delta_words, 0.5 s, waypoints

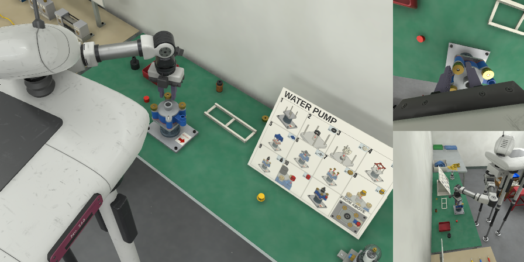R -109 1105 1042, -1 100 0, 96 1 -27, 32. Base. Camera 1250, -1 78 62, 100 1 0

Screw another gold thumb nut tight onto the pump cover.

R right 0 tipaway 1 ccw 66 B500500500
